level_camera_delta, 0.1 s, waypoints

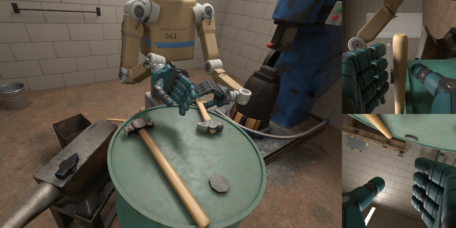R 54 323 532, 39 21 -90, 85 28 44, 55, tips 0 -42 180, 43 39 184, 14 39 184, -14 39 184, -43 39 184. L 194 452 818, -99 1 -12, 1 100 2, 45, tips 0 37 180, 43 -34 183, 14 -34 183, -14 -34 183, -43 -34 183. Camera 647, 5 58 81, 100 -9 0

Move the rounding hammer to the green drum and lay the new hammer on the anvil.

R500501499500500500501t500500500i500500500m500500500r500500500l500500500 L498501500499501501489t500492500i500508500m500508500r500508500l500508500
